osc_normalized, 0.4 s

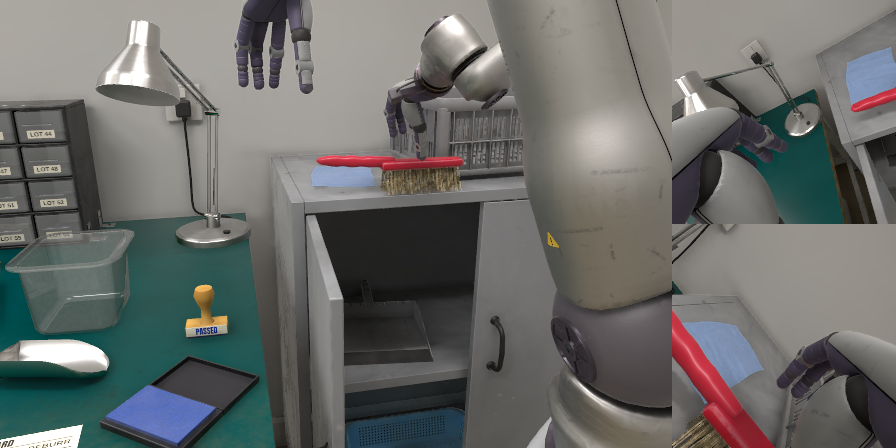R 631 -62 998, 29 -30 -91, 93 -12 34, 75, tips 16 6 137, 27 97 138, 6 98 138, -16 98 134. L 517 241 1121, 0 0 -100, -100 0 0, 106, tips 17 12 136, 28 -115 137, 6 -116 138, -18 -116 134. Camera -154 553 1157, 82 -48 -31, -51 -86 -1

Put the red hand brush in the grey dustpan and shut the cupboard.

[0.026, -0.006, -0.009, -0.015, -0.003, 0.004, -0.43, 0.000, 0.000, 0.000, 0.000, 0.000, 0.000, 0.000, 0.000, 0.000, 0.000, 0.000, 0.000, 0.000, 0.000, 0.000, 0.000, 0.000, 0.000, -1.00, 0.000, 0.000, 0.000, 0.000, 0.000, 0.000, 0.000, 0.000, 0.000, 0.000, 0.000, 0.000]
